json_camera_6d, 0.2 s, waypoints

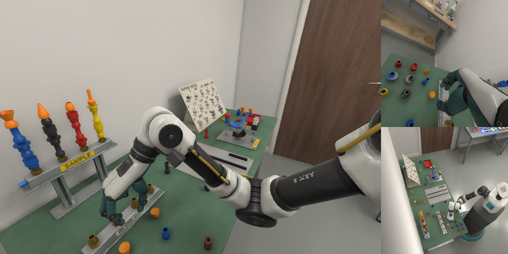R -143 201 404, 1 90 44, -82 26 -51, 32, tips 15 24 124, 24 70 125, 7 71 125, -10 40 66, -21 39 60. Base. Camera 510, -1 -90 -44
{"arm": {"position": [-0.143, 0.201, 0.404], "rotation": [0.573, 0.350, -0.741, -0.819, 0.260, -0.511], "gripper": 0.032, "thumb": [0.015, 0.024, 0.124], "index": [0.024, 0.070, 0.125], "middle": [0.007, 0.071, 0.125], "ring": [-0.010, 0.040, 0.066], "little": [-0.021, 0.039, 0.060]}, "base": [0.000, 0.000, 0.000]}

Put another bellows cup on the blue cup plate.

{"arm": {"position": [-0.163, 0.238, 0.419], "rotation": [0.435, 0.393, -0.810, -0.900, 0.205, -0.384], "gripper": 0.032, "thumb": [0.016, 0.023, 0.124], "index": [0.024, 0.071, 0.125], "middle": [0.007, 0.071, 0.125], "ring": [-0.010, 0.040, 0.065], "little": [-0.021, 0.039, 0.060]}, "base": [0.000, 0.000, 0.000]}
